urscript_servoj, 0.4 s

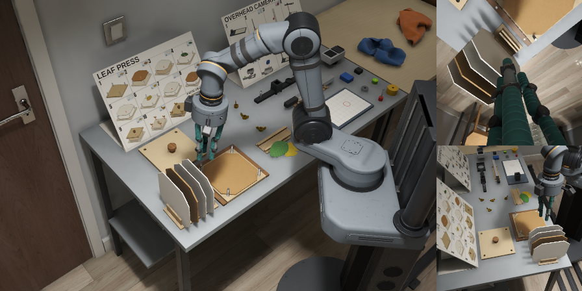R joints 29 -31 6 119 -10 58 29, 498 -44 1014, 8 7 -99, -72 -69 -11, 26. Torso joints 757. Base. Camera 376 953 2057, 6 -70 -71, -100 -9 1
servoj([0.5038, -0.5372, 0.1127, 2.0837, -0.1757, 1.0099, 0.5100])
rq_move(204)
set_torso([0.757])
set_base([0.000, 0.000, 0.0000])

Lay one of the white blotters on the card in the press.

servoj([0.3852, -0.5061, 0.2254, 1.9224, -0.3134, 1.1632, 0.6201])
set_base([0.000, 0.000, 0.0001])
